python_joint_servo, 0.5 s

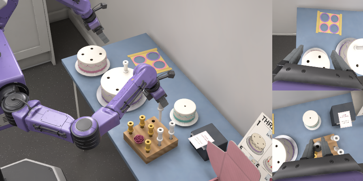R joints 97 59 89 90 56 87 5, 633 -327 204, 43 2 -90, 4 -100 0, 25. L joints 148 -4 -4 101 33 -25 155, 609 238 184, 46 -7 -88, -15 -99 0, 94. Torso joints 666. Base. Camera -41 -1410 1474, 33 65 -69, 89 -45 1
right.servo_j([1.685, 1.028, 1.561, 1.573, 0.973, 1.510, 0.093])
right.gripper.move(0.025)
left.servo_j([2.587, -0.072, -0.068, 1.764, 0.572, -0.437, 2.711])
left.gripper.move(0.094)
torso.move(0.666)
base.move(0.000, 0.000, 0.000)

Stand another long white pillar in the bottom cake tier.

right.servo_j([1.731, 0.852, 1.589, 1.735, 0.870, 1.665, 0.343])
right.gripper.move(0.000)
left.servo_j([2.588, -0.071, -0.068, 1.765, 0.572, -0.437, 2.711])
